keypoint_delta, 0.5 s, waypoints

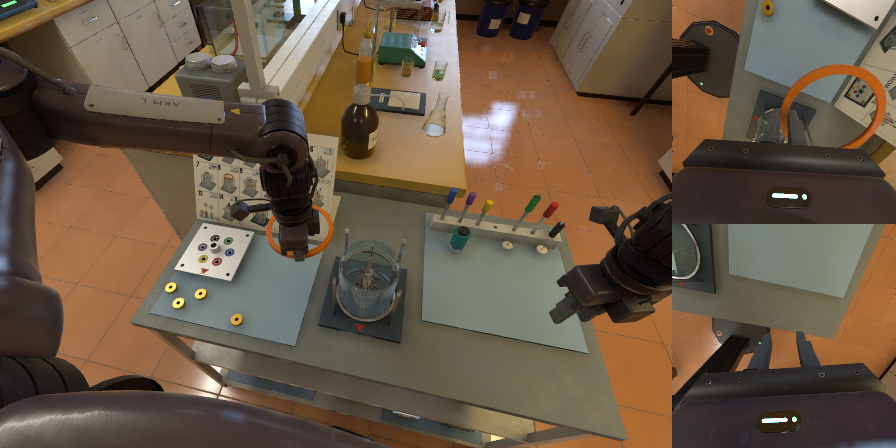R 377 478 200, 0 100 0, 100 0 7, 34. L -75 529 354, 0 100 0, -6 0 100, 10. Base. Camera 750, 0 78 63, 100 0 0

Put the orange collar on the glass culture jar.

R502501499499499501499500501 L630465447501500490499500510 B500500500
